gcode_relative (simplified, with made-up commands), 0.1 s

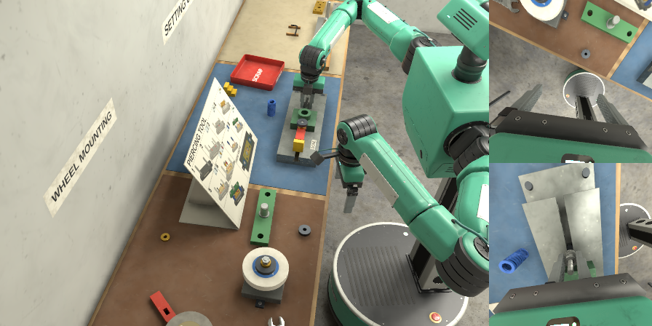R 425 -334 951, 0 0 -100, -96 26 0, 22. L 427 262 1126, 0 0 -100, 0 -100 0, 110. Base. Camera 726 1078 2056, -3 -71 -71, -100 5 0

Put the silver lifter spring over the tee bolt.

T1 G91 G1 X0.1 Y0.0 Z-2.2 A0.0 B0.0 C0.0 S0.0
